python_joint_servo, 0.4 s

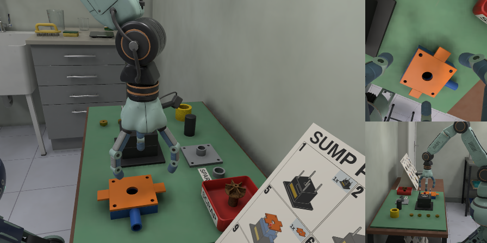R joints 19 17 115 6 39 67, 392 -139 102, 1 1 -100, -1 -100 -1, 107, tips 0 -62 147, 53 31 147, -53 31 147. Torso joints 235. Base. Camera 331 -611 435, 26 86 -45, 96 -26 6
arm.servo_j([0.336, 0.299, 2.000, 0.104, 0.683, 1.165])
arm.gripper.move(0.107)
arm.move_thumb(0.000, -0.062, 0.147)
arm.move_index(0.053, 0.031, 0.147)
arm.move_middle(-0.053, 0.031, 0.147)
torso.move(0.235)
base.move(0.000, 0.000, 0.000)

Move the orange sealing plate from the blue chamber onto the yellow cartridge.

arm.servo_j([0.397, 0.305, 2.079, 0.123, 0.607, 1.083])
arm.gripper.move(0.126)
arm.move_thumb(0.000, -0.071, 0.147)
arm.move_index(0.062, 0.035, 0.147)
arm.move_middle(-0.061, 0.035, 0.147)
